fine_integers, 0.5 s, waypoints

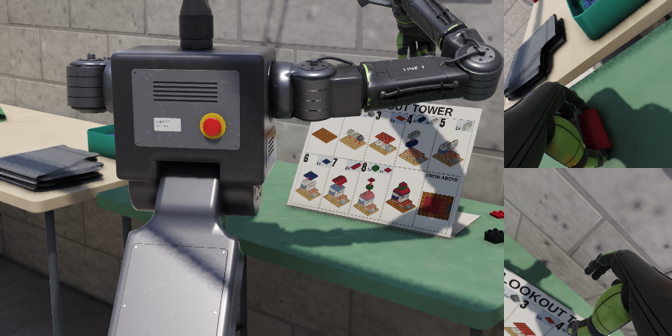R 449 -408 334, 1 0 -100, 92 -39 1, 73, tips 15 3 125, 23 91 125, 6 91 125, -10 41 66, -22 39 59. L 557 182 17, 0 1 -100, -45 -89 -1, 39, tips 15 -8 124, 15 -81 125, 6 -44 69, -10 -40 61, -21 -39 55. Base. Camera -1362 -353 564, 95 17 -25, 17 -98 -1
44867,-40760,33374,26133,17355,178,7326,1463,270,12460,2314,9113,12524,609,9079,12512,-967,4066,6560,-2151,3945,5939,55713,18198,1723,-30480,7185,-10,3947,1473,-784,12450,1503,-8104,12550,646,-4357,6874,-960,-3990,6052,-2055,-3911,5472,0,0,0

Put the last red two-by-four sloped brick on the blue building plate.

44870,-40763,33371,26133,17356,175,7358,1468,278,12463,2315,9150,12527,612,9060,12510,-970,4068,6505,-2151,3960,5907,55603,18072,4209,-30382,7873,-53,2463,1524,-2345,12358,1622,-6625,12363,646,-4361,6425,-956,-4084,5725,-2099,-4015,5186,-6,29,0
